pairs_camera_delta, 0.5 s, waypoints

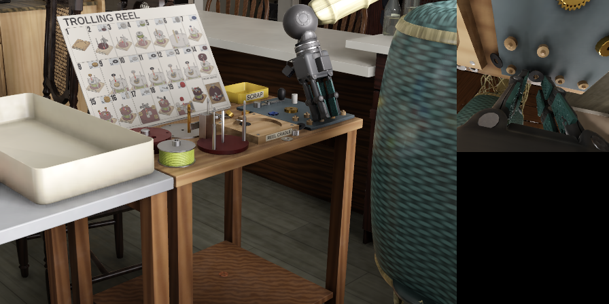R 240 -101 1642, 27 96 -2, 78 -21 59, 27. Camera 473, 1 -95 -33

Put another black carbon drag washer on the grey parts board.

position x=+0 y=+0 z=+0 grip=+15
